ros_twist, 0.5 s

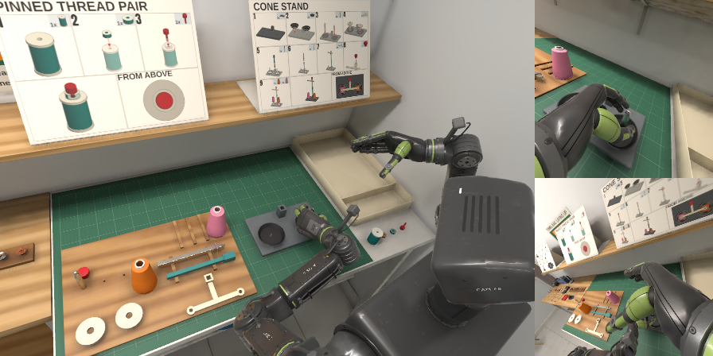R 357 -202 1183, 16 90 -42, 99 -17 0, 96, tips 15 -12 123, 21 106 124, 4 106 125, -13 107 122, -28 104 102. L 438 -170 889, 49 -63 -60, -83 -56 -8, 34, tips 15 -22 124, 23 -71 126, 6 -71 126, -10 -40 66, -21 -39 60. Base. Camera 43 415 1681, 53 -48 -70, -56 -81 14

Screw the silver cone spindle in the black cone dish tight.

right_twist: {linear: {x: -0.001, y: 0.000, z: 0.000}, angular: {x: 0.00, y: 0.00, z: 0.00}}
right_gripper: {position: 0.096}
right_thumb: {thumb_x: 0.000, thumb_y: 0.000, thumb_z: 0.000}
right_index: {index_x: 0.000, index_y: 0.000, index_z: 0.000}
right_middle: {middle_x: 0.000, middle_y: 0.000, middle_z: 0.000}
right_ring: {ring_x: 0.000, ring_y: 0.000, ring_z: 0.000}
right_little: {little_x: 0.000, little_y: 0.000, little_z: 0.000}
left_twist: {linear: {x: -0.002, y: 0.001, z: -0.002}, angular: {x: -0.22, y: 0.01, z: 0.27}}
left_gripper: {position: 0.034}
left_thumb: {thumb_x: 0.000, thumb_y: 0.000, thumb_z: 0.000}
left_index: {index_x: 0.000, index_y: 0.000, index_z: 0.000}
left_middle: {middle_x: 0.000, middle_y: 0.000, middle_z: 0.000}
left_ring: {ring_x: 0.000, ring_y: 0.000, ring_z: 0.000}
left_little: {little_x: 0.000, little_y: 0.000, little_z: 0.000}
cmd_vel: {linear: {x: 0.000, y: 0.000}, angular: {z: 0.000}}
